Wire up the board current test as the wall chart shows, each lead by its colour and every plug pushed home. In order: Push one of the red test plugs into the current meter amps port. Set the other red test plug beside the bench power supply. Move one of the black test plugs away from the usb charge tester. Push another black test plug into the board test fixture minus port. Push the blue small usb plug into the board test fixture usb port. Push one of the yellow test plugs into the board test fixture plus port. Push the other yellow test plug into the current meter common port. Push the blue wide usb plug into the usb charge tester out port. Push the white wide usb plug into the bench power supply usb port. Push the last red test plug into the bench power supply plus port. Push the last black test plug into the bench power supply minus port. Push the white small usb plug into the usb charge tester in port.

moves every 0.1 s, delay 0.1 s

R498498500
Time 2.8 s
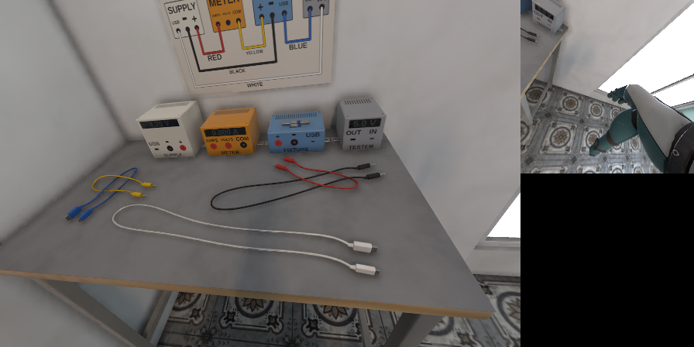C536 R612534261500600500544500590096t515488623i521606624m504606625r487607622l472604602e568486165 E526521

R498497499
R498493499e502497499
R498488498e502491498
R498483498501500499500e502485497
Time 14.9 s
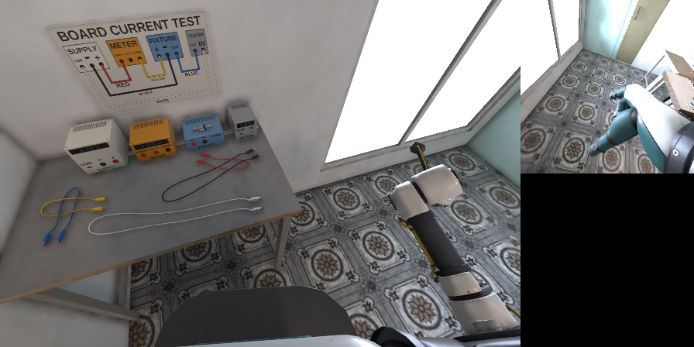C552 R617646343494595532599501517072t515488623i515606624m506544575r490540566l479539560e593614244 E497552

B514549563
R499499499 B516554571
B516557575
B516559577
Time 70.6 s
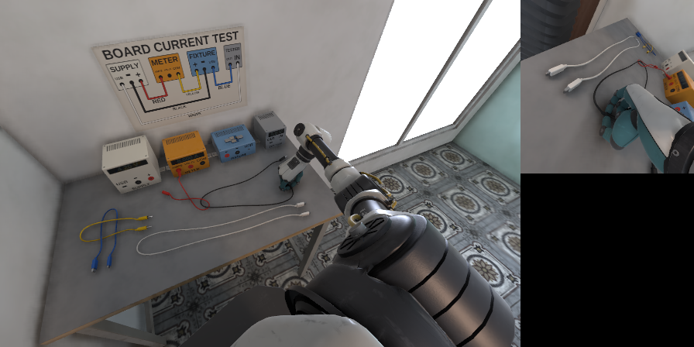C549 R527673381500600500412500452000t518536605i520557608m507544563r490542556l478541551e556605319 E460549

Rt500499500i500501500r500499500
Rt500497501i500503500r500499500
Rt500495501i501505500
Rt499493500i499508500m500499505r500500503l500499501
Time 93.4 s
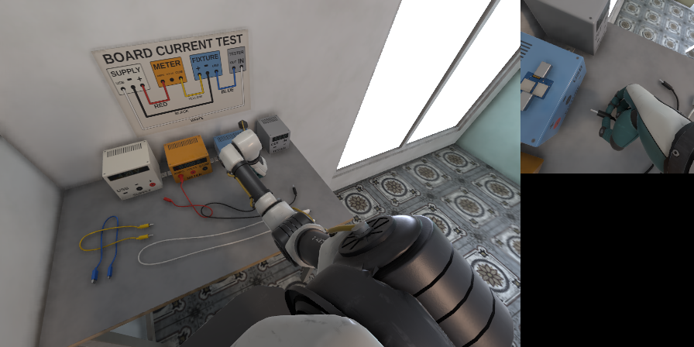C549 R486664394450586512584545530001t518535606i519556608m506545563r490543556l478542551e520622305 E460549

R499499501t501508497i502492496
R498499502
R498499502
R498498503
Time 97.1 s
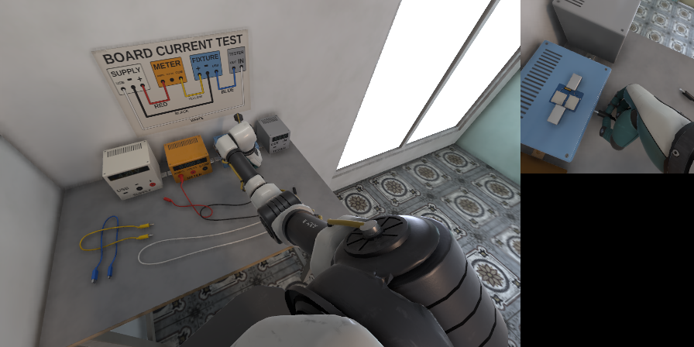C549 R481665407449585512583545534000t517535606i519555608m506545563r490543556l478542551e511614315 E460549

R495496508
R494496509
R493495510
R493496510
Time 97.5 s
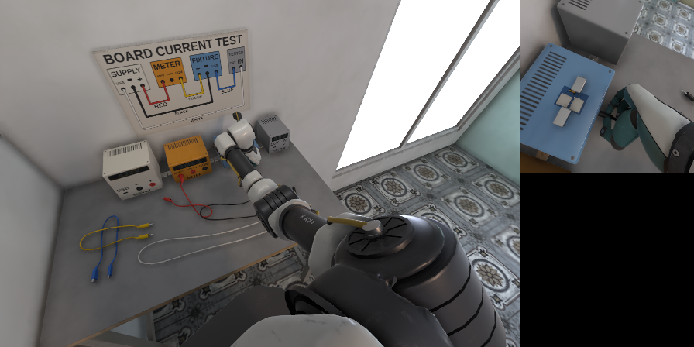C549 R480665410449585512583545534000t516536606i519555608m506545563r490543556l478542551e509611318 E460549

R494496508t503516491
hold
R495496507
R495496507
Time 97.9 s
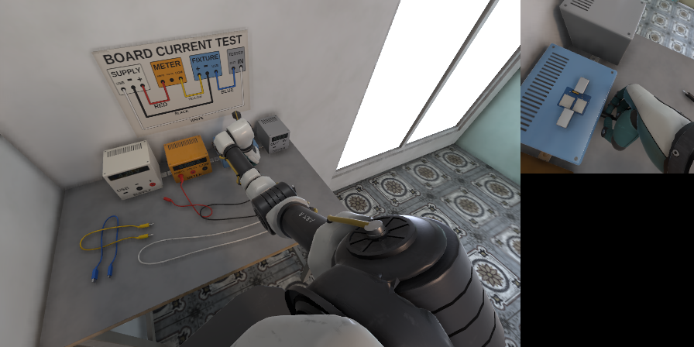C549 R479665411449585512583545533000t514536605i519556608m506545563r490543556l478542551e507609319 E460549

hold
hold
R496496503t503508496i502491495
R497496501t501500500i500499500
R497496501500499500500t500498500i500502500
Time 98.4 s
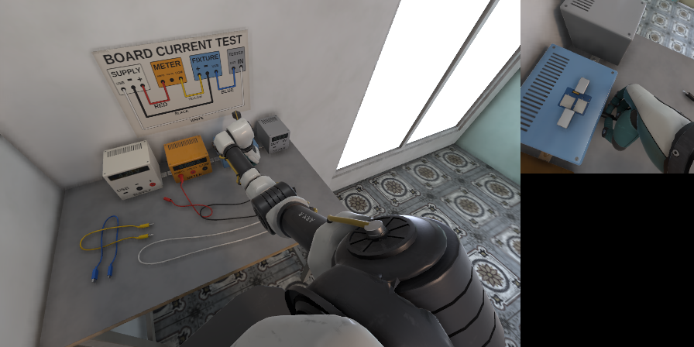C549 R479665411449585512583545533000t514536605i519556608m506545563r490543556l478542551e508610319 E460549

R497497501t500495502i499503500
Rt501493500i499508499m500499503r500499502l500499501
R499496497t502494502i499508499m500500506r500498506l501498505
R501487496t503498500i499507499m500498507r500499504l500499504
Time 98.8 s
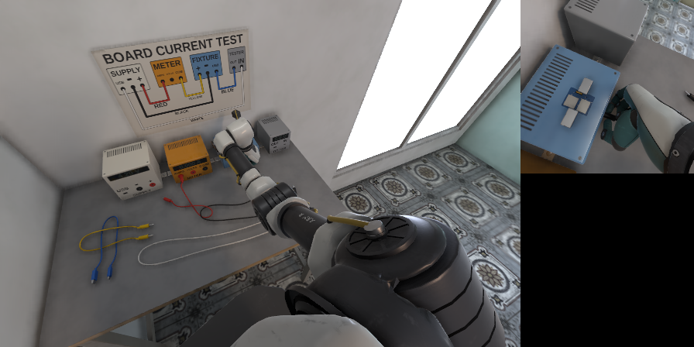C549 R479664410449585512583545534006t514531606i518561609m506544563r490542556l478542551e508610317 E460549

R503478495i500501499m500500506r500499503l501498504
R503470495i500499500m500500505r500499505l500499504
R502469495t501500500m500501504l501499504
R501473496r500500504
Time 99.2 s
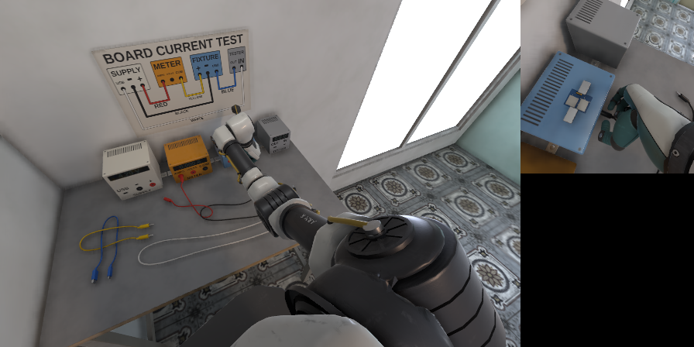C549 R480657409449585512583545534011t517529606i517566607m506543572r490540562l479539556e510611317 E460549

R500481497l500500502
R500489498
hold
hold
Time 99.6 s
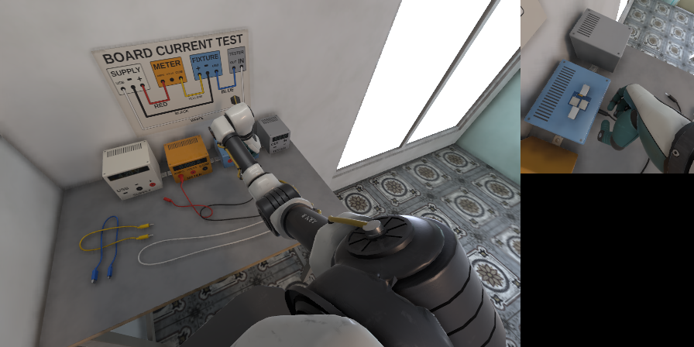C549 R480649408449585512583545534011t517529607i517566608m506544574r490540566l478539559e511611318 E460549

hold
R504488490
R507479483
R508477481
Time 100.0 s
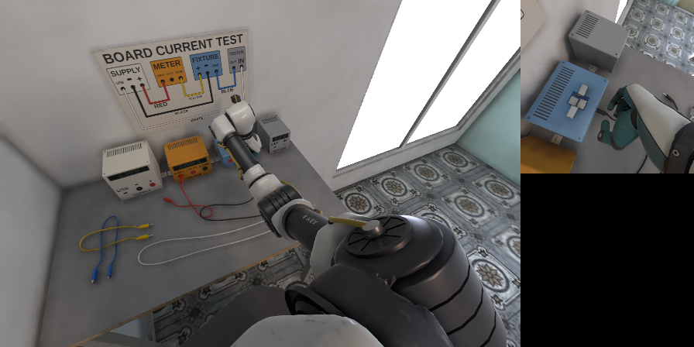C549 R481647406449585512583545534011t517529607i517566608m506544574r490540566l478539560e512611317 E460549

R506481484
R503488490
hold
hold
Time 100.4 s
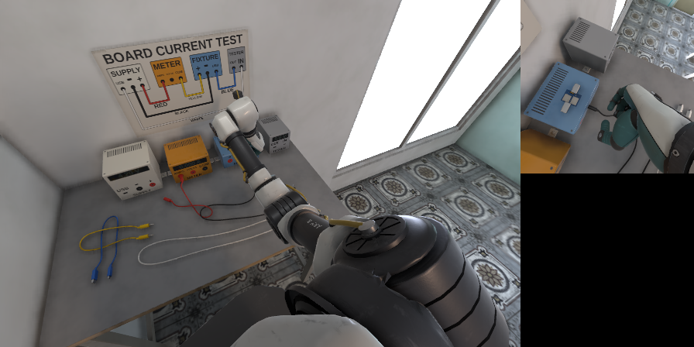C549 R483641401449585512583545534011t517529607i517566608m506544574r490540566l478539560e515614315 E460549

hold
hold
Rt501499501i500501502
Rt501493509i498509511
Rt501479517i497524517
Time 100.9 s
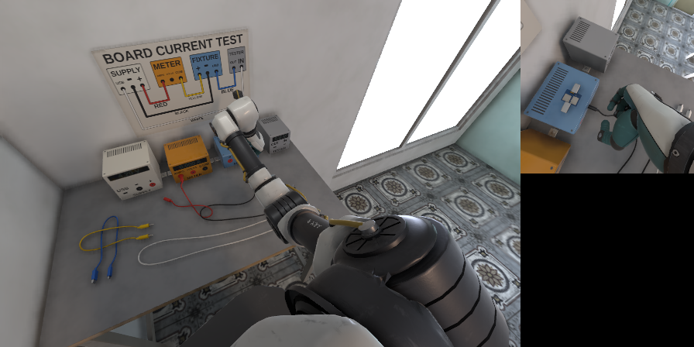C549 R483641401449585512583545534012t518528607i517566609m506544574r490540566l478539560e515614315 E460549

Rt500470516i498532513
Rt499470508i500526505
Rt498480501
Rt497489498i500507498
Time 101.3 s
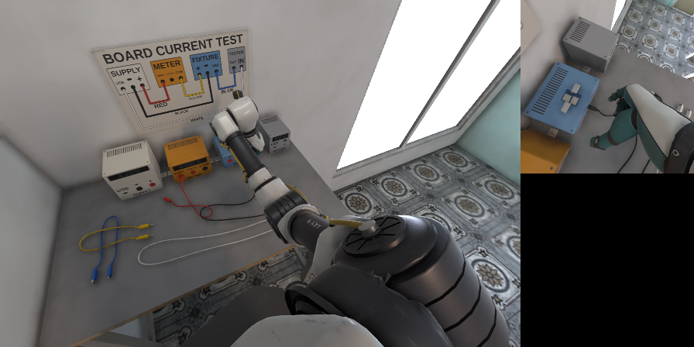C549 R483641401449585512583545534062t518495625i515601625m506544574r490540566l478539560e515614315 E460549

Ri500503499
hold
Rt499503501i500497501
R496499495501494499500t500516501i500489502
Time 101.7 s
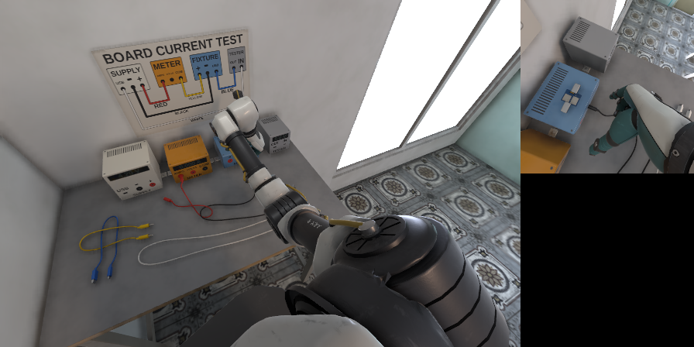C549 R483641401449585512583545534071t515488623i515605624m506544574r490540566l478539560e515614315 E460549

R490500490502486498500t500515501i500488501
R483502484503478498500t500511500i500487500
R480503481504473498500t500509500i500489500
R478503480505470498500t500513500i500488500
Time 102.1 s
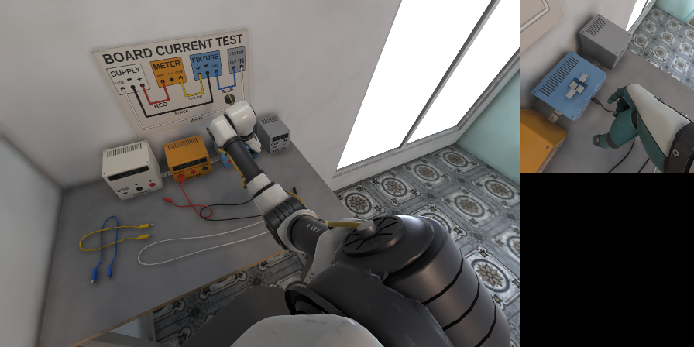C549 R478642397449586503574542553048t515504625i515590625m506544574r490540566l478539560e515616312 E460549

R478503479505469498500t500513500i500488500
R478503479506469498500t500510500i500488500
R478503479506470499500t500509500i500488500
R477503479506470500500t500509500i500489500
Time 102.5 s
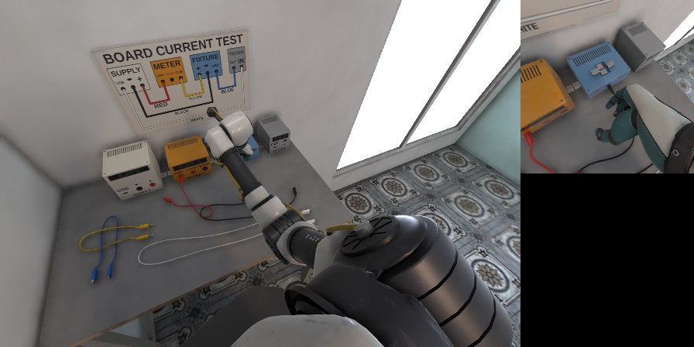C549 R469644389454588488545535582027t515518625i515575625m506544574r490540566l478539560e514621306 E460549

R477503479505470501500t500509500i500495500
R478504479505470501500t500504500i500496500
R478504479505469502500t500501499i500497499
R477503479505469503500t500506498i501491498m500500499r500500499l501500499
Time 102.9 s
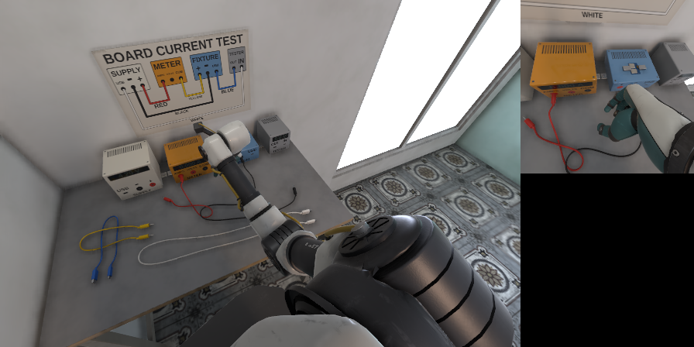C549 R460646380461589476506528596014t515527625i515567626m506544574r490540566l478539560e514624301 E460549

R477503478505469503500t500501500i500499500m500499500r500500501l501500500
R477503479505470503500
R478503479504470504500m500500501r500500501
R477503479503469504500
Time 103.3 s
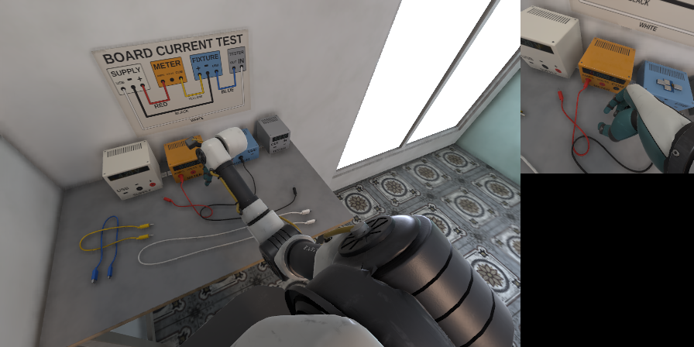C549 R451648372470590467463521591011t515528624i515565625m507543574r490540566l479539560e513625298 E460549

R477504478503469505500
R477504478502470505500
R477503478502470505500
R477502479502470505500
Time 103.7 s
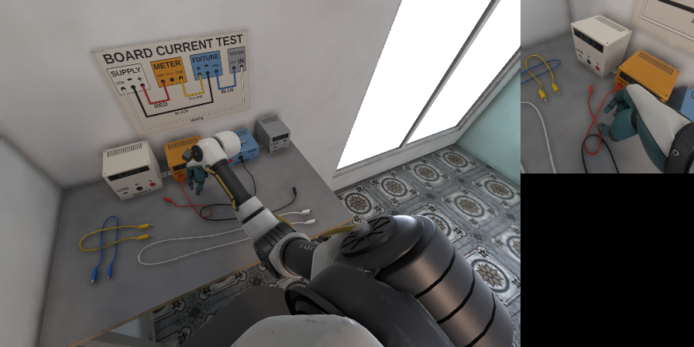C549 R442651363481589459427514566012t515527625i515565625m507544575r490540566l479539560e509623299 E460549

R477503479501470506500
R477504478500470506500
R478503479500470506500
R478503478499470505500
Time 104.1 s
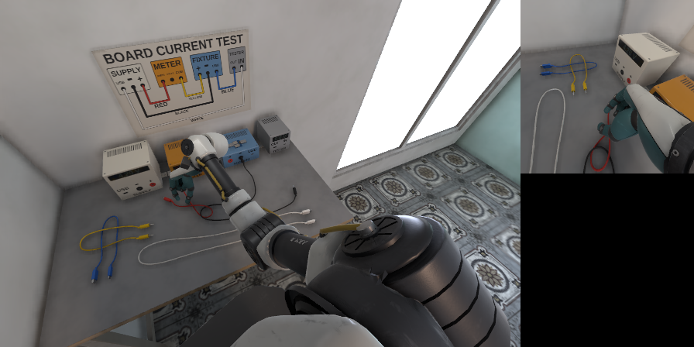C549 R433653354493589455405507529012t515527625i515565625m507544575r490540566l479539560e502619303 E460549

R479503480499472505500
R482502483499477504500
R487501487499483503500
R493499492500490502500
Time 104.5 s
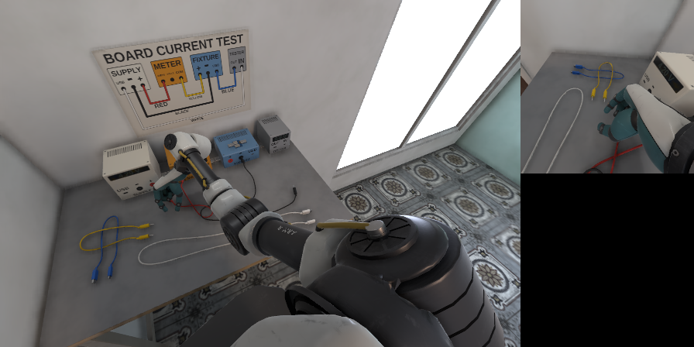C549 R426655347504588453400501493012t515527625i515565625m507544575r490540566l479539560e492610307 E460549

hold
R500498498
hold
hold
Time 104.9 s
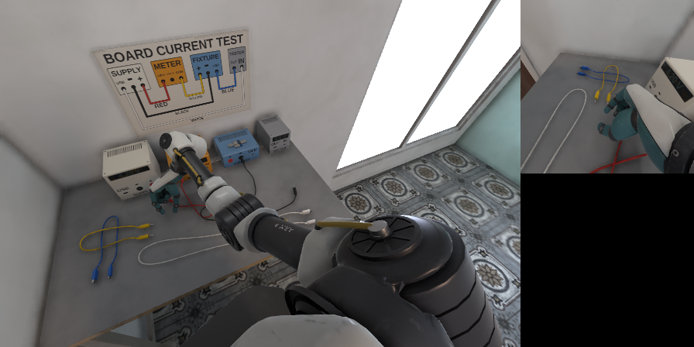C549 R424655346506588453401500487012t515527625i515565625m507544575r490540566l479539560e489608308 E460549

B501501502
B503506514
B505515531
R497499498500500499500 B508522547
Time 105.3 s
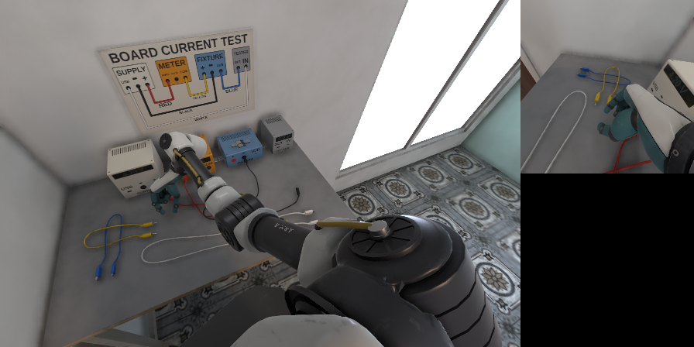C549 R424654346505588453401499487012t515527625i515565625m507544575r490540566l479539560e489608308 E460549

B510527557
B510528559
B509526553
B507519539
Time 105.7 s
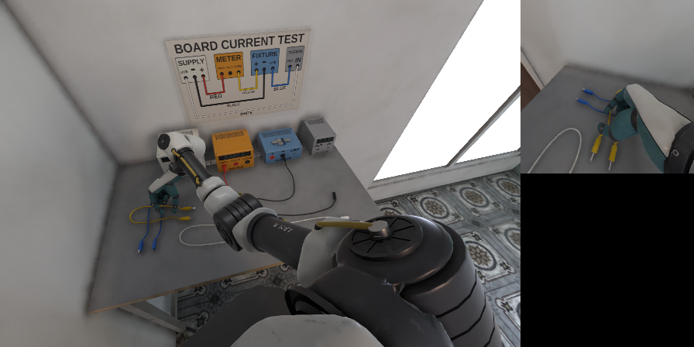C549 R424655345507588453401501487012t515527625i515565625m507544575r490540566l479539560e492607309 E460549

B504510521
hold
hold
hold
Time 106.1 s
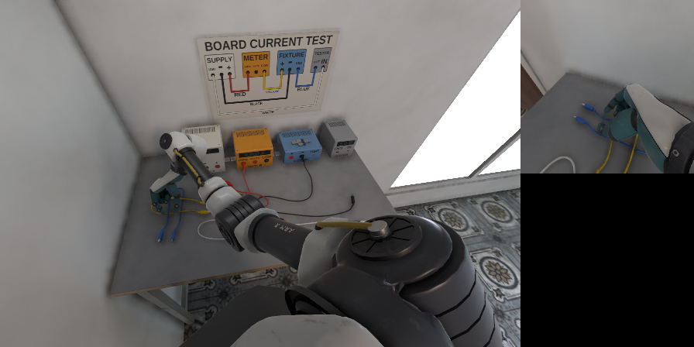C549 R425655346506588453401500487012t515527625i515565625m507544575r490540566l479539560e490608309 E460549

hold
hold
hold
hold
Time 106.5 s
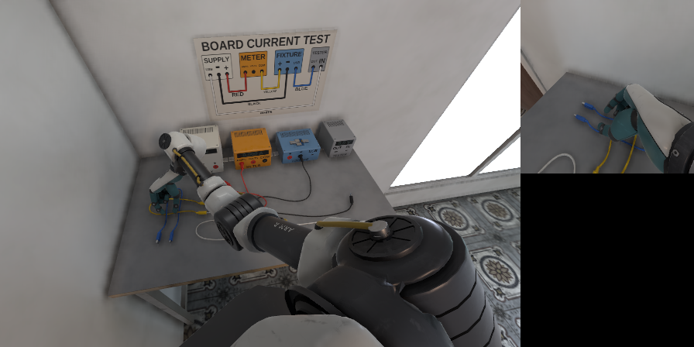C549 R424655346506588453401500487012t515527625i515565625m507544575r490540566l479539560e489607308 E460549

hold
R502503499
R502508499
R502506499
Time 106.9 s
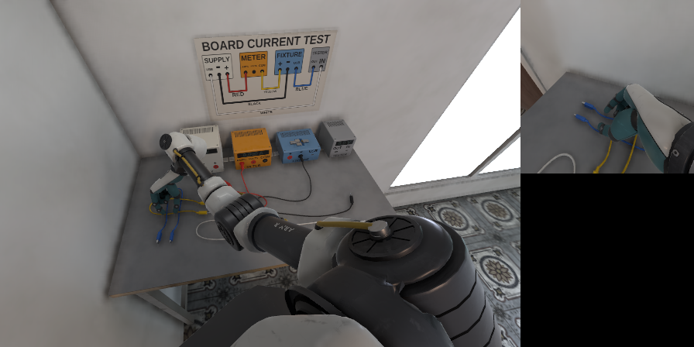C549 R425656346506588453401500487012t515527625i515565625m507544575r490540566l479539560e489607308 E460549

hold
hold
hold
hold
R501504488500501500500
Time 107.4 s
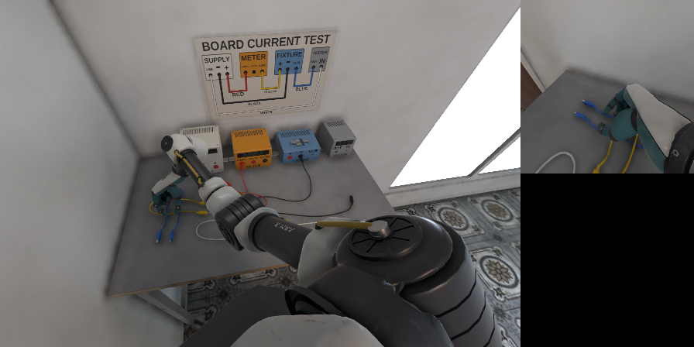C549 R425657346506588453401500487012t515527625i515565625m507544575r490540566l479539560e489608309 E460549

R502508478500503500500
R504511470500504500500
R504509472500505500500
R503509478
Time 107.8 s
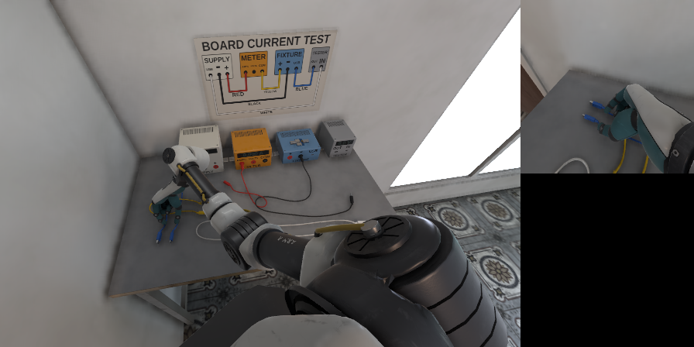C549 R426661338504588453400500492012t515527625i515565625m507544575r490540566l479539560e492615301 E460549

R501508486500502500500
R500508493500501500500
R500508495
R500508497
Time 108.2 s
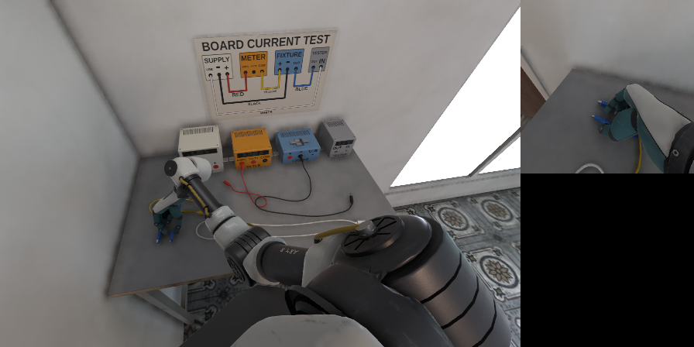C549 R427665333503588452400500495012t515527625i515565625m507544575r490540566l479539560e494620295 E460549

R500507498
hold
R500500499
hold
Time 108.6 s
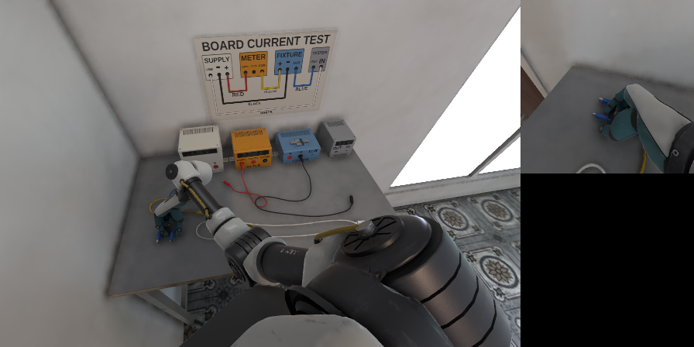C549 R427668333503588452400500495012t515527625i515565625m507544575r490540566l479539560e494620295 E460549

hold
Rt500507500i500495500
hold
Rt500506500i500495500
Rt500506500i501495500
Rt500505500i501495500
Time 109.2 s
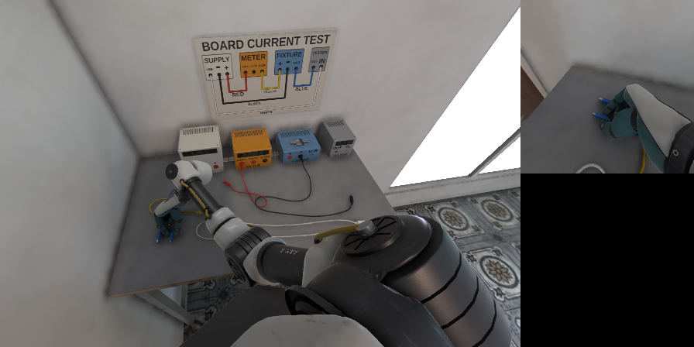C549 R427668333503588452400500495003t515534625i516560626m507544575r490540566l479539560e494620295 E460549

Rt500505500i501495500
Ri500497500
Rt501508497i501493497m500500499r500500499l500500499
Rt501515494i502486494m500500497r500500497l500500498
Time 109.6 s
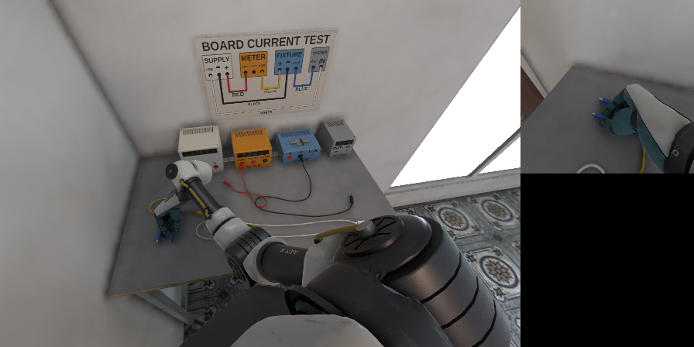C549 R426668333503588452400500495000t515537625i516557626m507544575r490540566l479539560e494620295 E460549

Rt502519492i503482492l501500497
Rm500500497r500500497
Ri503482493m500500497r500500497l501500497
R500497498m500500497r500500497
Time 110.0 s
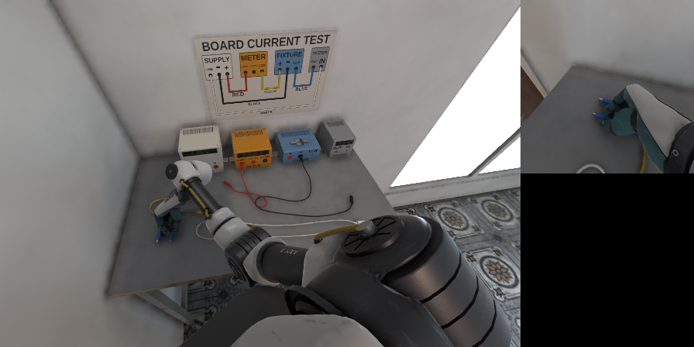C549 R427668333503588452400500495000t515539624i516556625m507544571r490540563l480539557e494620295 E460549

R500494498m500500497r500500497l500500498
R501484499500501500500m500500497r500500497l500500498
R504472500500502500500
R512469502500507500500m500500497r500501497l500501498
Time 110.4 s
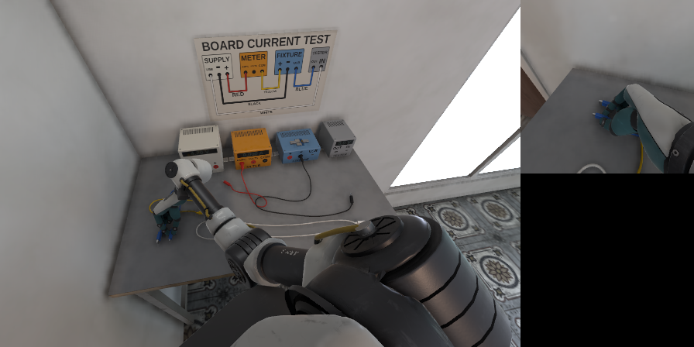C549 R427664333502588452400500496000t515539624i516556625m507544567r490540559l479539554e494620294 E460549

R523478504500513500500
R532487505500518500500m500500497
R535491506500520500500
R535493506499520500500m500501498r499501499l500501499
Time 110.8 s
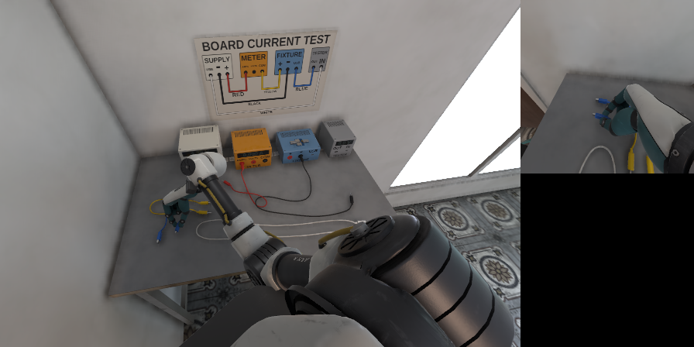C549 R437656335492588453401500515000t515539624i516556625m507544564r491541557l479540552e504626291 E460549

R534494506499519500500
R534494506500520500500
R534493506500520500500r500502499l500501499
R535493506500520500500
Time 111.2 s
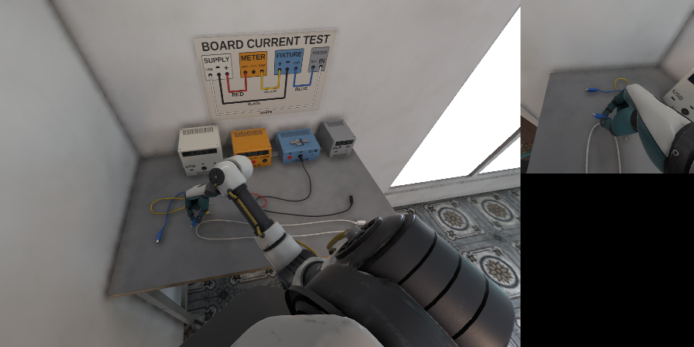C549 R450653338479588457410500543000t515539624i516556625m507545563r490542556l478541551e523631286 E460549

R535493506500520500500
R533494505500519500500
R532494505500519500500
R527495504500516500500
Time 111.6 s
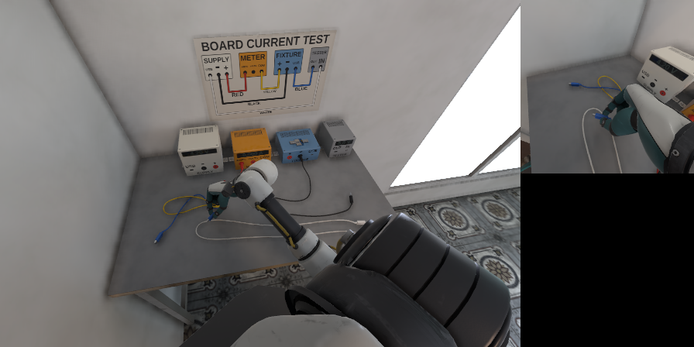C549 R464651341468588464425499566000t515539624i516556625m507545563r490543556l478542551e543631282 E460549

R520496503500512499500
R511497502500507499500
R504498501500503500500
hold
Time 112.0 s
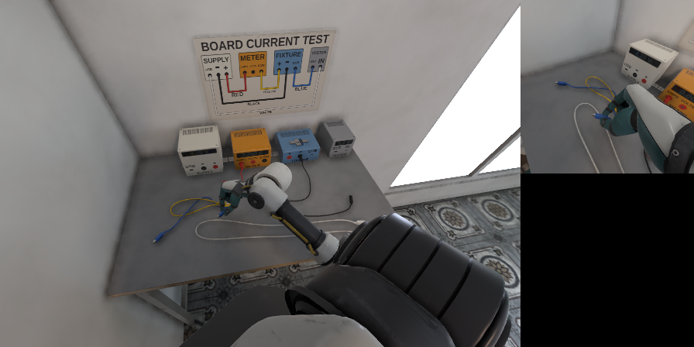C549 R471650342463588470436500577000t515539624i516556625m507545563r490543556l478542551e555629280 E460549

hold
hold
hold
hold
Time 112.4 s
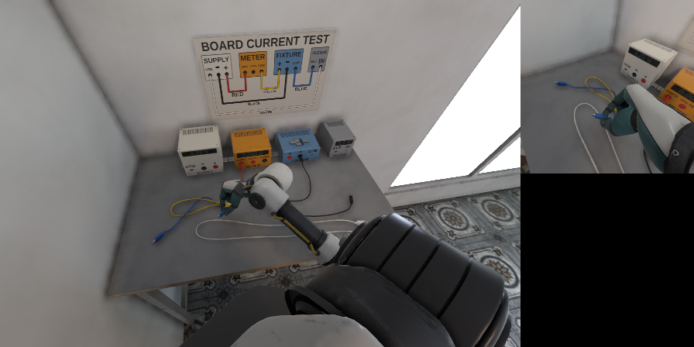C549 R471650342463588470436500577000t515539624i516556626m507545563r490543556l478542551e557628280 E460549

R498499500
hold
hold
hold
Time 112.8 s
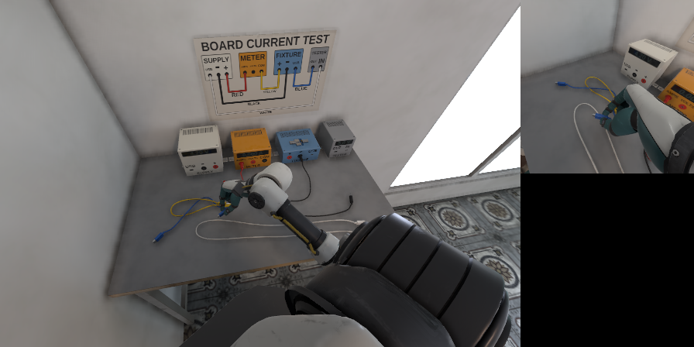C549 R471650343463588470436500577000t515539624i516556626m507545563r490543556l478542551e556628280 E460549

hold
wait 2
B499497499
B496491496
B492484493
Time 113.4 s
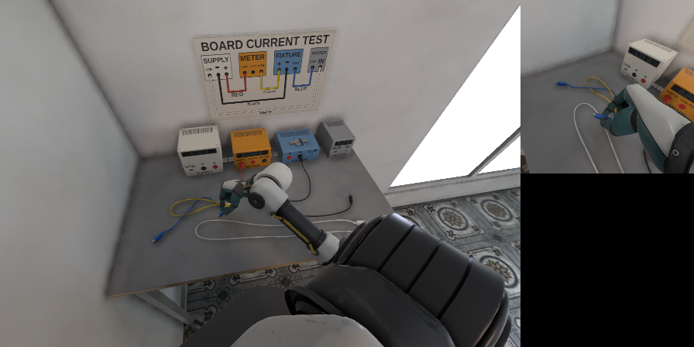C549 R471650343463588470436500577000t515539624i516556626m507545563r490543556l478542551e556628281 E460549

B488478490
B486472487
B484467485
Rt504517494i504481492 B482465484
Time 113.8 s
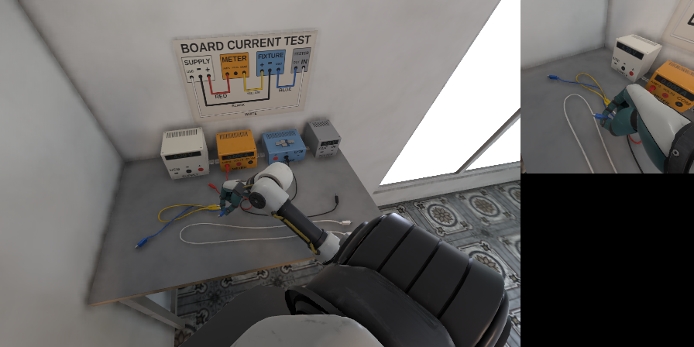C549 R472650343463588470436500577000t515539624i516556626m507545563r490543556l478542551e555628281 E460549

B481463484
B482463484
Ri495482491 B482465484
Rt508514494i493483491 B483468485
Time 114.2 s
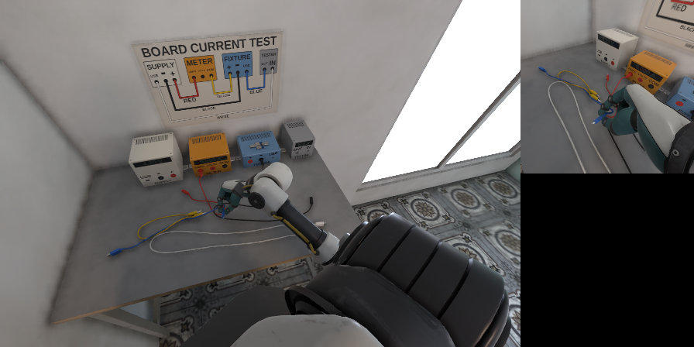C549 R471650343463588470436500577000t511543623i526552625m507545563r490543556l478542551e554628280 E460549

Rt507514495i494487494 B485471487
B488475489
B492482492
Ri500484493 B495489495
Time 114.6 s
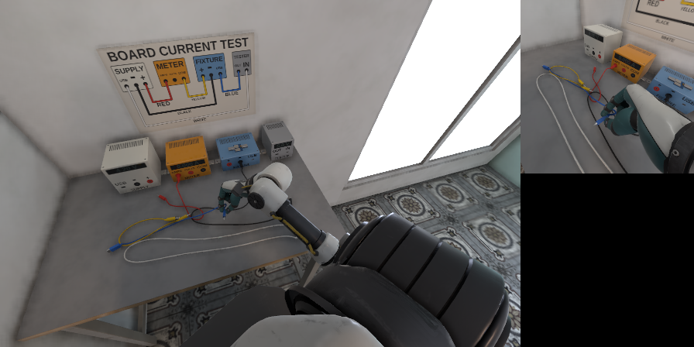C549 R470650342463588470436499577000t507542623i519554625m507545563r490543556l478542551e553629280 E460549

hold
hold
hold
hold
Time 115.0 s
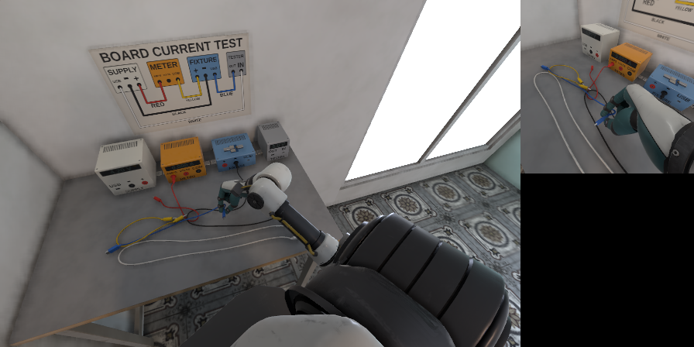C549 R470650342463588470436500577000t507543623i520553625m507545563r490543556l478542551e555629280 E460549

hold
hold
hold
hold
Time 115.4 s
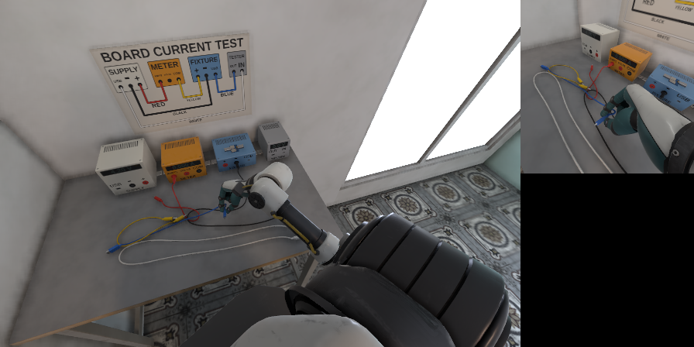C549 R471650343463588470436500577000t507543623i520553625m507545563r490543556l478542551e556628280 E460549

hold
hold
hold
hold
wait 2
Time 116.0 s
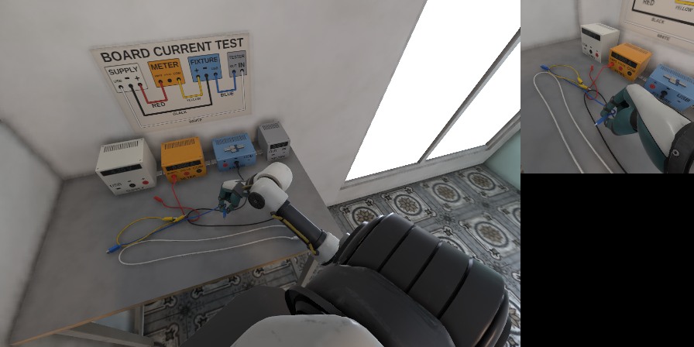C549 R471650343463588470436500577000t507543623i520553625m507545563r490543556l478542551e556628280 E460549

R497504499t510513495i499487494
R494509498t509511496i498488495
R492511497t509510497i498490496
R492510497t510510497
